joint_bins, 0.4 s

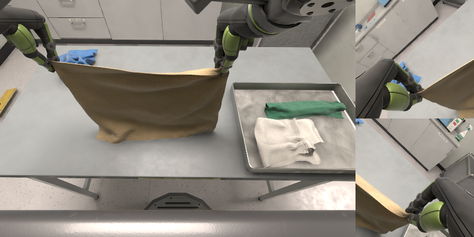R joints 122 41 -89 131 86 -86 84, 372 -91 1084, 0 1 -100, 99 13 0, 0, tips 13 37 125, 22 47 124, 7 49 126, -10 43 56, -22 42 51. L joints 123 75 -91 132 88 -85 52, 377 263 1083, 0 0 -100, -99 10 1, 0, tips 14 -41 125, 25 -46 124, 8 -50 125, -10 -43 56, -22 -41 51. Torso joints 373. Base. Head 0 58. Camera 90 1 1327, 53 0 -85, 0 -100 0

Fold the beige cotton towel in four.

112 126 111 110 103 145 115 0 128 128 128 128 128 128 128 128 128 128 128 128 128 128 128 108 116 115 110 104 150 124 0 128 128 128 128 128 128 128 128 128 128 128 128 128 128 128 128 128 128 128 128 128
